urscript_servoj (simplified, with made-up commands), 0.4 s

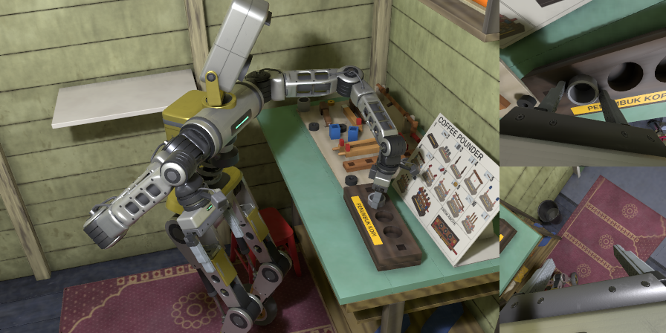R joints 145 98 -102 112 -87 108 -165, 336 -471 362, 42 0 -91, 0 -100 0, 110. L joints 90 35 -111 80 -78 76 49, 476 200 67, -17 -2 -99, 12 -99 0, 65. Torso joints 405. Base. Camera 854 -1163 1162, -44 70 -57, 87 49 -7
right: servoj([2.5274, 1.7115, -1.7849, 1.9510, -1.5267, 1.8801, -2.8874])
right: rq_move(0)
left: servoj([1.5740, 0.6145, -1.9360, 1.4010, -1.3673, 1.3237, 0.8548])
left: rq_move(105)
set_torso([0.405])
set_base([0.000, 0.000, 0.0000])

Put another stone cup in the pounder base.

left: servoj([1.5918, 0.6310, -1.9291, 1.4236, -1.3632, 1.3354, 0.8597])
set_base([0.000, 0.000, 0.0001])
